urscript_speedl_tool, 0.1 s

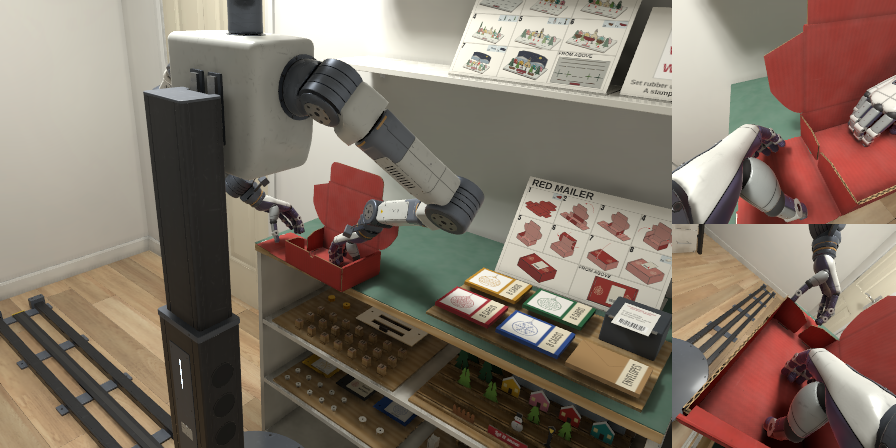R 50 713 1339, 0 100 1, -71 0 70, 62, tips 16 8 124, 21 87 125, 4 83 125, -12 86 122, -28 88 109. L -122 676 1480, 36 86 -35, -69 0 -72, 84, tips 15 2 125, 21 -96 125, 4 -96 125, -12 -97 122, -28 -97 106. Base. Camera 1590, 1 40 92, 100 -4 0

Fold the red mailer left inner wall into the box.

speedl(in_tool([0.000, 0.000, 0.000, 0.00, 0.00, 0.00]), a=5) # right
rq_move(91) # right
set_thumb([0.000, 0.000, 0.000]) # right
set_index([0.000, 0.000, 0.000]) # right
set_middle([0.000, 0.000, 0.000]) # right
set_ring([0.000, 0.000, 0.000]) # right
set_little([0.000, 0.000, 0.000]) # right
speedl(in_tool([-0.024, -0.026, -0.027, -0.11, -0.30, 0.09]), a=5) # left
rq_move(32) # left
set_thumb([0.000, 0.000, 0.000]) # left
set_index([0.000, 0.000, 0.000]) # left
set_middle([0.000, 0.000, 0.000]) # left
set_ring([0.000, 0.000, 0.000]) # left
set_little([0.000, 0.000, 0.000]) # left
set_base([0.000, 0.000, 0.00])
